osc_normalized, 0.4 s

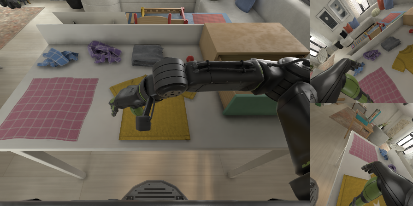R 329 78 975, 1 1 -100, 33 94 1, 96, tips 15 -12 123, 21 106 124, 4 106 125, -13 107 122, -28 104 102. L 448 350 1231, 0 0 -100, -100 0 0, 96, tips 15 12 123, 21 -106 124, 4 -106 125, -13 -107 122, -28 -104 102. Base. Head 0 54. Camera 96 2 1375, 59 0 -81, 0 -100 0

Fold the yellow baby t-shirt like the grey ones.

[0.004, -0.005, -0.011, -0.002, 0.001, 0.014, -0.35, 0.002, 0.128, 0.008, -0.001, -0.128, 0.008, 0.000, -0.131, 0.000, 0.001, -0.133, 0.001, 0.006, -0.084, 0.040, 0.166, -0.302, -0.191, -0.001, 0.002, -0.272, -0.35, 0.001, -0.127, 0.008, -0.001, 0.128, 0.008, 0.000, 0.131, 0.000, 0.000, 0.133, 0.001, 0.006, 0.084, 0.040, 0.000, 0.000, 0.000, 0.000, 0.000]
